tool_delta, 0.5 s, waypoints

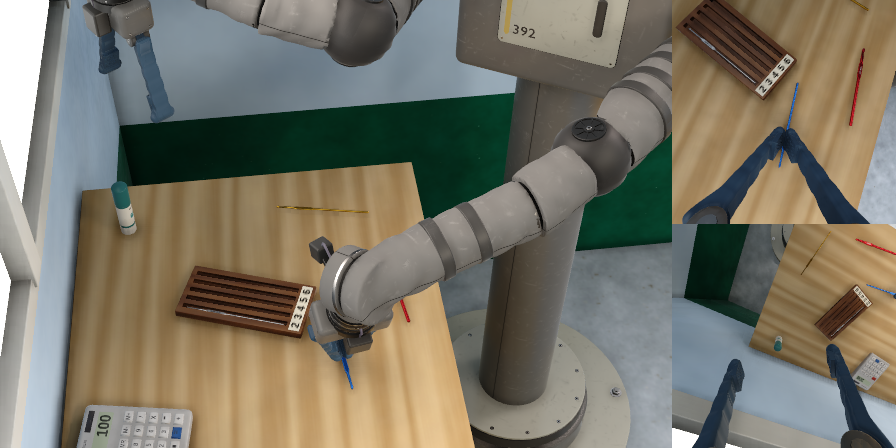R -302 961 1179, 0 100 0, 63 0 -78, 124. L -19 1208 906, -11 93 34, 96 1 29, 0. Camera 1244, -2 73 69, 100 2 0

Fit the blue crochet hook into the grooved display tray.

R500500500 L499499505500499497506
